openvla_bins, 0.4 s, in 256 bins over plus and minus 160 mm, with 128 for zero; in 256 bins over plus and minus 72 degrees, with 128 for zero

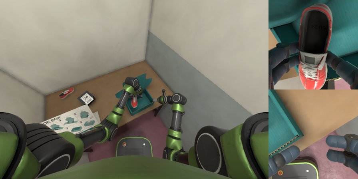R 228 97 828, 2 14 99, 100 -2 -1, 35, tips 0 -27 129, 12 25 131, -12 25 131. L 5 76 842, -21 52 83, 98 16 14, 28, tips 0 21 144, 12 -23 146, -12 -25 146. Base. Head 0 57. Camera 892, 0 -54 -84

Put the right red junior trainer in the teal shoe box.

128 128 128 128 128 128 72 128 128 128 128 128 128 128 128 128 129 146 156 128 128 128 27 128 128 128 128 128 128 128 128 128 128 128 128 128 128
